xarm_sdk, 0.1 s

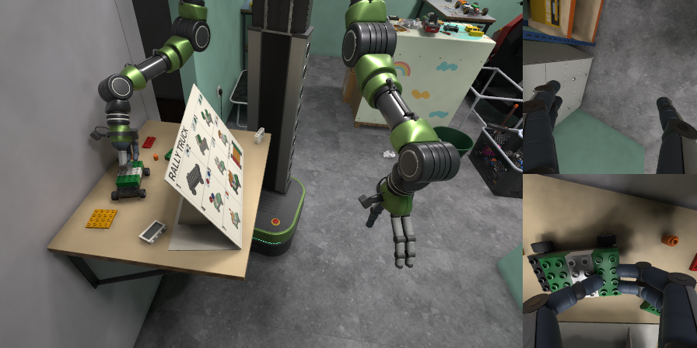R 571 -269 49, 2 -1 -100, -88 -47 -1, 15, tips 0 -17 127, 12 16 130, -12 16 129. L 616 500 106, 31 16 -94, -83 -43 -35, 126, tips 0 75 145, 12 -74 147, -12 -74 147. Base. Camera 1073 328 662, -69 -22 -69, -34 94 4
right.set_servo_cartesian([571.3, -269.0, 49.1, -179.4, -0.9, -61.9])
right.set_gripper_position(102)
right.move_thumb(0.0, -16.6, 126.9)
right.move_index(11.5, 15.6, 129.5)
right.move_middle(-11.5, 15.7, 129.2)
left.set_servo_cartesian([616.2, 500.3, 105.8, -159.8, -0.1, -62.6])
left.set_gripper_position(850)
left.move_thumb(0.0, 75.2, 145.4)
left.move_index(11.5, -74.1, 146.5)
left.move_middle(-11.5, -74.1, 146.5)
base.move(0.0, 0.0, 0.0)

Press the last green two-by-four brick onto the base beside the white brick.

right.set_servo_cartesian([568.6, -269.0, 47.1, -180.1, -0.5, -61.9])
right.set_gripper_position(0)
right.move_thumb(0.0, -14.6, 126.9)
right.move_index(11.5, 13.6, 129.5)
right.move_middle(-11.5, 13.7, 129.2)
left.set_servo_cartesian([617.3, 499.8, 105.7, -159.8, -0.1, -62.6])
base.move(0.0, 0.1, 0.0)
